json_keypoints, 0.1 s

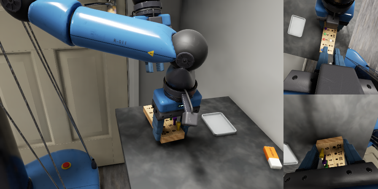R 444 -345 39, -2 17 -98, -99 -11 0, 60. L 426 -245 166, 5 -42 -91, -99 -11 0, 17. Camera 282 -778 418, 18 84 -52, 98 -20 0
{"right": {"points": [446.8, -365.2, 157.6, 483.8, -340.3, 39.3, 404.7, -348.8, 39.5]}, "left": {"points": [420.6, -194.8, 274.6, 407.6, -247.4, 166.0, 444.6, -243.2, 165.9]}}

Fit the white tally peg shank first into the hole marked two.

{"right": {"points": [447.2, -365.7, 190.8, 479.3, -341.1, 72.6, 410.1, -348.5, 72.8]}, "left": {"points": [422.0, -211.7, 271.4, 409.2, -264.4, 162.8, 446.2, -260.3, 162.8]}}
